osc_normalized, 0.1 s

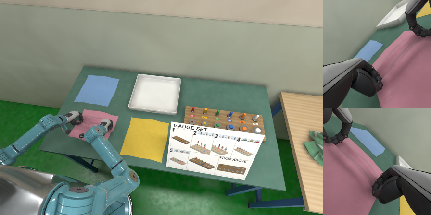R 455 -89 854, 2 1 -100, 100 -1 2, 0, tips 17 46 119, 20 57 123, 4 63 124. L 480 109 854, 2 0 -100, -98 18 -2, 2, tips 16 -43 120, 20 -58 123, 4 -62 124. Base. Camera 81 -500 1834, 51 9 -86, 15 -99 -2

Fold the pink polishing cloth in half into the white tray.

[0.000, 0.000, 0.000, 0.000, 0.000, 0.000, 1.00, -0.003, 0.017, -0.003, -0.001, -0.013, -0.005, 0.000, -0.007, -0.001, 0.000, 0.000, 0.000, 0.000, 0.000, 0.000, 1.00, 0.005, -0.017, -0.004, -0.001, 0.014, -0.006, 0.000, 0.006, -0.001, 0.000, 0.000, 0.000]
